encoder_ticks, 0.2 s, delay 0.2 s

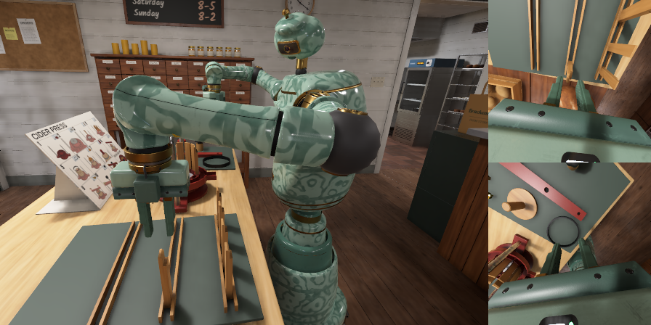R joints 136 64 -116 117 -107 110 -130, 420 -308 230, 0 1 -100, -59 -81 -1, 34. L joints 118 85 -102 95 -128 120 67, 418 524 181, 0 -1 -100, -99 -12 0, 26. Torso joints 300. Base. Camera 271 875 442, 0 -93 -36, -100 -1 2
3596,2777,734,3376,826,3296,571,34,3394,3011,886,3132,595,3410,2811,26,300,0,0,2048

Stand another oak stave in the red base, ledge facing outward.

3595,2776,734,3376,826,3296,571,34,3367,3015,882,3122,603,3368,2854,26,300,0,0,2048
